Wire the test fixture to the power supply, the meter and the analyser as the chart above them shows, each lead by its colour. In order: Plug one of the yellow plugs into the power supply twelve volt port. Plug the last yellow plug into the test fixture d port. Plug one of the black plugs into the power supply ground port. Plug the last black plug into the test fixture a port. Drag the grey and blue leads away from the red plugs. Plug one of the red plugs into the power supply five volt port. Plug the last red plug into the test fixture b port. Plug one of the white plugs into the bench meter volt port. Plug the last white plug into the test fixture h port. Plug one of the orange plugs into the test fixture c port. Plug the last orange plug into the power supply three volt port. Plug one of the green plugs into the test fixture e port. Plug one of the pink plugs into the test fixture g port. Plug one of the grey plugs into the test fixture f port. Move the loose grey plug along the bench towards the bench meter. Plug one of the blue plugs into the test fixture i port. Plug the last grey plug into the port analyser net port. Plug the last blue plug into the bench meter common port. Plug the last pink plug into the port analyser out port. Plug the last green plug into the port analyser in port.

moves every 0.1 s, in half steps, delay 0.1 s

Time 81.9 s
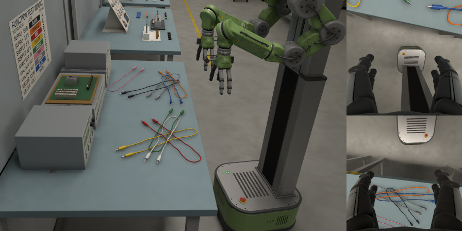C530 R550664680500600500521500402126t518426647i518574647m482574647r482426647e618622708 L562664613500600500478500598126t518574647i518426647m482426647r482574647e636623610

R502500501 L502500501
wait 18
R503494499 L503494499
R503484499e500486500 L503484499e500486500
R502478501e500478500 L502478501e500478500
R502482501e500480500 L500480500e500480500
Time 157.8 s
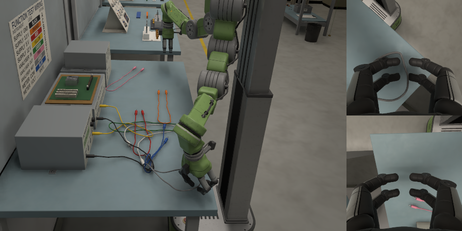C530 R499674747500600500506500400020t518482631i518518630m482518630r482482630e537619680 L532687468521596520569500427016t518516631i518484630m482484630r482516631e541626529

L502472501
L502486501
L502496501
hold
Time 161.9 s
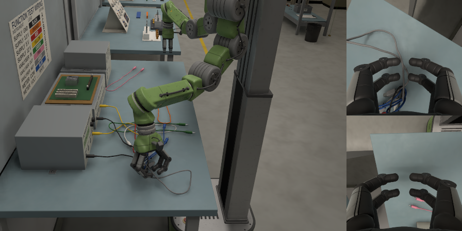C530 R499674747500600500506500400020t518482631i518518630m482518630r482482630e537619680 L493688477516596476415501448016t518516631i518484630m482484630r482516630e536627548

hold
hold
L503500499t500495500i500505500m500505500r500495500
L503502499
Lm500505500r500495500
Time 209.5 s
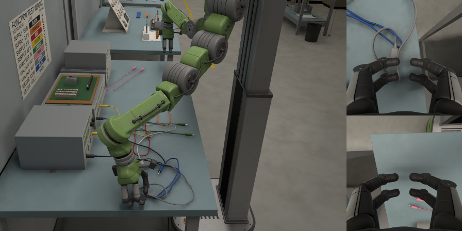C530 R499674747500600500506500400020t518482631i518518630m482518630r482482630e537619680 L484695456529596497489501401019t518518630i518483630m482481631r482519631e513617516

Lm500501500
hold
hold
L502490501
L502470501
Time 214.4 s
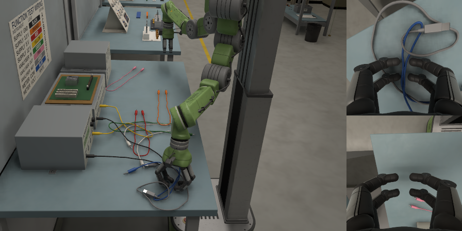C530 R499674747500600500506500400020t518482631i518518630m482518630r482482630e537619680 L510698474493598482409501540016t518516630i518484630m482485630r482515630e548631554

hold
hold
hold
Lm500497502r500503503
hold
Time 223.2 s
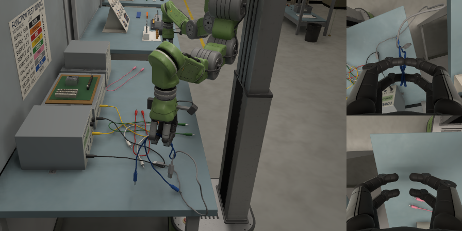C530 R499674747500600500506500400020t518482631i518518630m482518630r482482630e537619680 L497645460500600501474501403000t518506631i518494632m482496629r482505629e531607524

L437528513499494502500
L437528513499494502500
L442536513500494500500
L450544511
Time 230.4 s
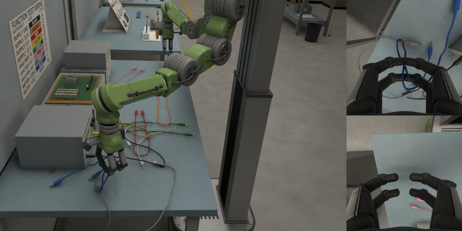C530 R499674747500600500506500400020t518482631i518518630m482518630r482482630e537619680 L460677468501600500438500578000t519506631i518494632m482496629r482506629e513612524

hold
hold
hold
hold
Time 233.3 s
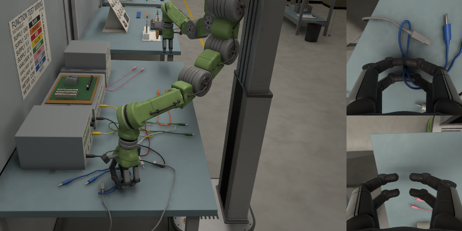C530 R499674747500600500506500400020t518482631i518518630m482518630r482482630e537619680 L468696473489599490438501578000t518507631i518494631m482495629r482505629e527627536

Lt500511501i500486501m500490502r500514503
Lt500504501i500493501r500508502
Li500498500r500502500
L502496501i500501500r500499500
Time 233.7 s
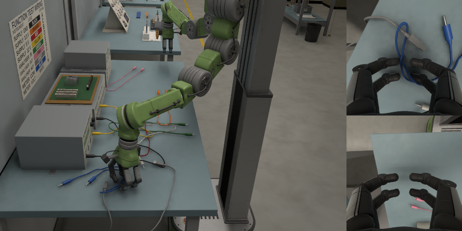C530 R499674747500600500506500400020t518482631i518518630m482518630r482482630e537619680 L468696473489599490438501578021t519518631i518482630m482484630r482519631e527627536

L502484501t500499500r500498500
L502470501
L500456500
L501448498
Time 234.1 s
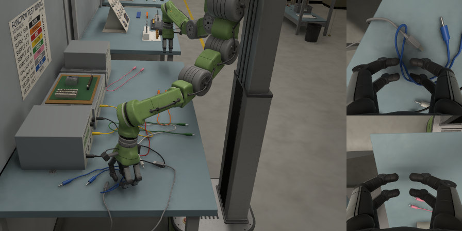C530 R499674747500600500506500400020t518482631i518518630m482518630r482482630e537619680 L468693473489599490438501578019t519517631i518483630m482483630r482517631e527626536

L503446499
L502448501
L502452501
L502460501
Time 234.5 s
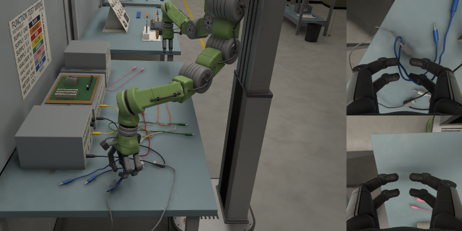C530 R499674747500600500506500400020t518482631i518518630m482518630r482482630e537619680 L468681473489599490438501578018t519517631i518483630m482483630r482517631e527623536

L502476501
hold
hold
hold
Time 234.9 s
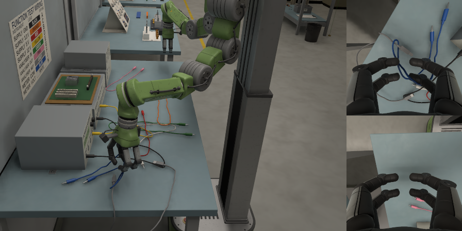C530 R499674747500600500506500400020t518482631i518518630m482518630r482482630e537619680 L468677473489599490438501578018t519517631i518483630m482483630r482517631e527622536

hold
L502510501t500503500i500497500m500497500r500503499
L501522503t500509500i500492500m500491500r500510499
L500530504t500514500i500486500m500486500r500514499
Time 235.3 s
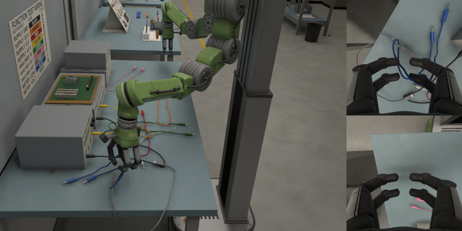C530 R499674747500600500506500400020t518482631i518518630m482518630r482482630e537619680 L468679473489599490438501578021t519518631i518482630m482482630r482518630e527622536

L497530505t500515505i500483507m500483507r500517507
L497530505t500512507i500486508m500486508r500513508
L498528503r500508507
L500528504
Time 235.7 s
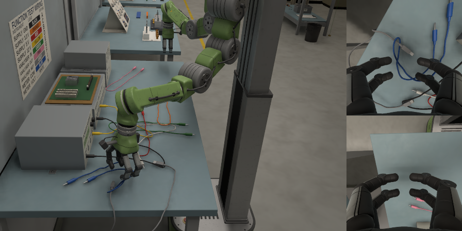C530 R499674747500600500506500400020t518482631i518518630m482518630r482482630e537619680 L467686474489599491438501578056t519536636i518464637m482464637r482536637e526624536

L500526504i500499501
L501516503
hold
Lt500501500
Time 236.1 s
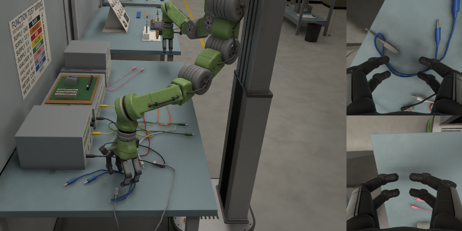C530 R499674747500600500506500400020t518482631i518518630m482518630r482482630e537619680 L467690474489599490438501578060t519537638i518462638m482462639r482538638e526626537

hold
Lt500501501
L502496501
L502478501
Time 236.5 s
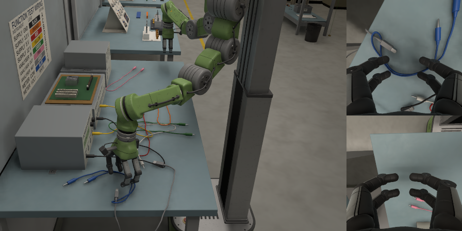C530 R499674747500600500506500400020t518482631i518518630m482518630r482482630e537619680 L467690474489599490438501578061t519538639i518462638m482462639r482538638e527626537

L501458498
L501442498
L502436501
L502438501
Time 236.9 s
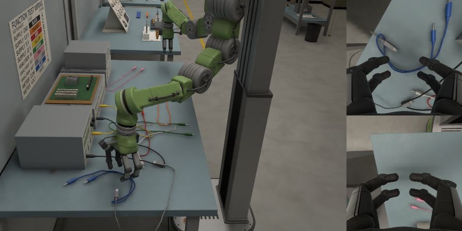C530 R499674747500600500506500400020t518482631i518518630m482518630r482482630e537619680 L467681474489599490438501578061t519538639i518462638m482462639r482538638e527623537

L502450501
L502470501
hold
L503498499
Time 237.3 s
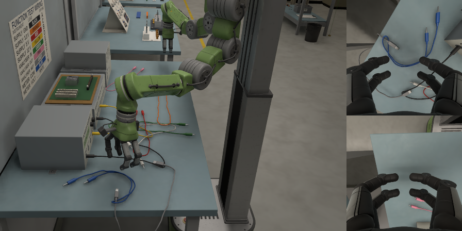C530 R499674747500600500506500400020t518482631i518518630m482518630r482482630e537619680 L467672475489599490438501578061t519538639i518462638m482462639r482538638e526620536

hold
hold
hold
L503508483499498502500
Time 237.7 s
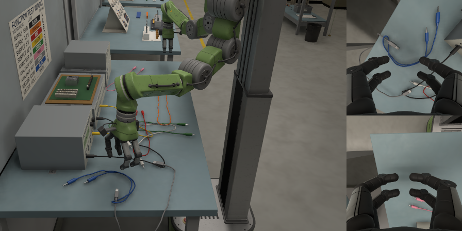C530 R499674747500600500506500400020t518482631i518518630m482518630r482482630e537619680 L467672474489599490438501578061t519538639i518462638m482462639r482538638e526620536

L505520464498494503500
L507532444497490505500
L507538431493488508500
L507540423493488508500
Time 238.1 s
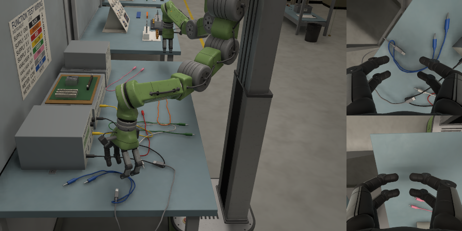C530 R499674747500600500506500400020t518482631i518518630m482518630r482482630e537619680 L468677466487599488434500575061t519538639i518462638m482462639r482538638e525621533

L508540426493488508500
L508532438494490506500
L505526455494492506500
L503512474
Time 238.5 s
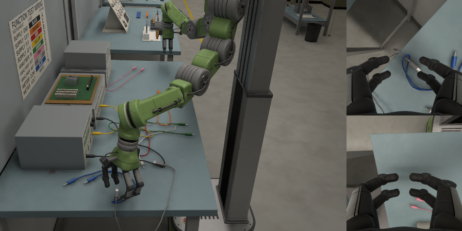C530 R499674747500600500506500400020t518482631i518518630m482518630r482482630e537619680 L469686450484597483428500569061t519538639i518462638m482462639r482538638e523621524

hold
hold
hold
Lm500508504r500492504
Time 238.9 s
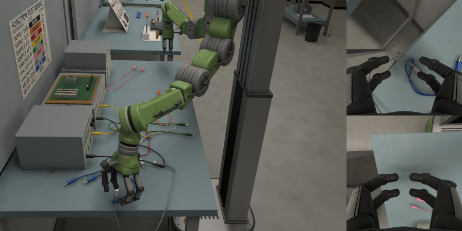C530 R499674747500600500506500400020t518482631i518518630m482518630r482482630e537619680 L469686449483597482428500569061t519538639i518462638m482462639r482538638e524621523

hold
Lm500508504r500492504
Lm500508503r500492503
Lm500508503r500492503
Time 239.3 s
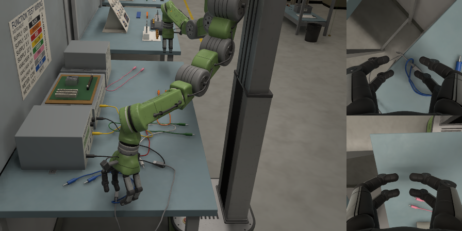C530 R499674747500600500506500400020t518482631i518518630m482518630r482482630e537619680 L469686449483597482428500569061t519538639i518462638m482470643r482530643e524621523

Lm500509503r500491503
Lm500509502r500491502
Lr500490501
Lr500491500
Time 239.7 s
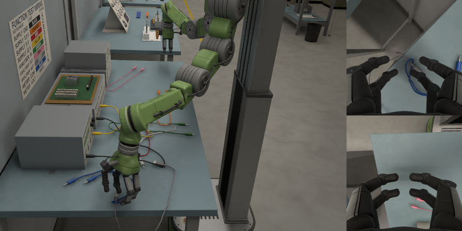C530 R499674747500600500506500400020t518482631i518518630m482518630r482482630e537619680 L469686449483597482428500569061t519538639i518462638m482480646r482519646e524621523

hold
hold
L500502500500512500500
L499506502500526500500
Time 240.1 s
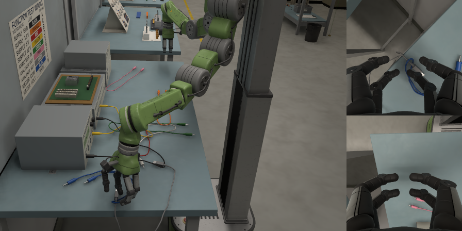C530 R499674747500600500506500400020t518482631i518518630m482518630r482482630e537619680 L468686449483597483430500571061t519538639i518462638m482482646r482513646e524621523

L499510502500534500500
L497510501500536500500
L498512499500536500500
L499516502499532502500
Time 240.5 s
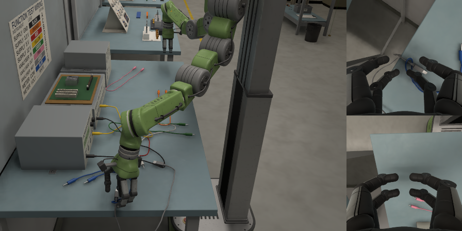C530 R499674747500600500506500400020t518482631i518518630m482518630r482482630e537619680 L468689449479597488450500586061t519538639i518462638m482482646r482513646e523620521

L502520501499518502500
L502522501
L503514499
L502504501500500500500
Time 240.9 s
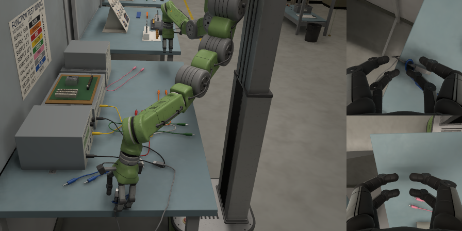C530 R499674747500600500506500400020t518482631i518518630m482518630r482482630e537619680 L468693449478597489457500590061t519538639i518462638m482482646r482513646e523620520

Lm500500501r500500501
hold
Lm500499502
hold
L501498503
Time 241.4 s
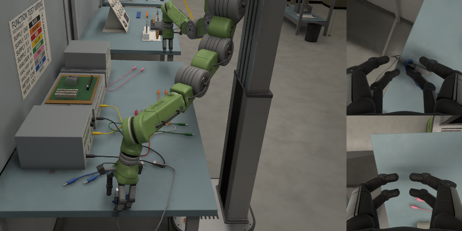C530 R499674747500600500506500400020t518482631i518518630m482518630r482482630e537619680 L468693449478597489457500590061t519538639i518462638m482483647r482513647e523620520

L498492503m500498501
L498494503m500498500
L498502503m500499499
L500508504m500501499
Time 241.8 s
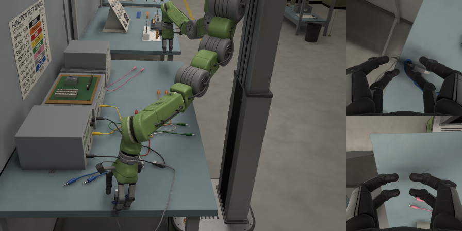C530 R499674747500600500506500400020t518482631i518518630m482518630r482482630e537619680 L467693450478597489457500590061t519538639i518462638m482481647r482513647e523620520

Lm500501499
Lm500502499
Lm500503499r500501500
Lm500504499r500502500
L503502499m500501500r500503500
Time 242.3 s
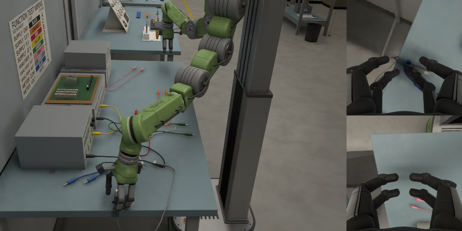C530 R499674747500600500506500400020t518482631i518518630m482518630r482482630e537619680 L467693450478597489457500590061t519538639i518462638m482483646r482512646e523621520

L506502497m500499501r500504501
L507502495m500497502r500504502
Lm500495502
Lm500494502r500501502
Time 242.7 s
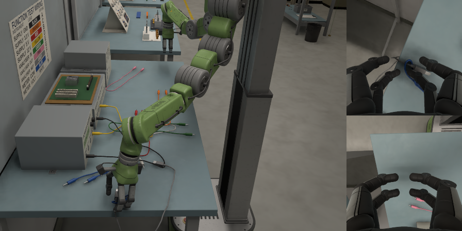C530 R499674747500600500506500400020t518482631i518518630m482518630r482482630e537619680 L467693449478597489457500590061t519538639i518462638m482483647r482515647e523620520

Lm500493501r500499501
Lr500497501
Lm500518494r500481491
Lm500522492
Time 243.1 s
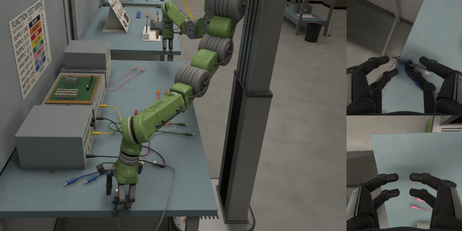C530 R499674747500600500506500400020t518482631i518518630m482518630r482482630e537619680 L467693450478597489457500590061t519538639i518462638m482478647r482514648e523620520

Lm500518493
Lm500510496r500492496
Lm500511495
hold
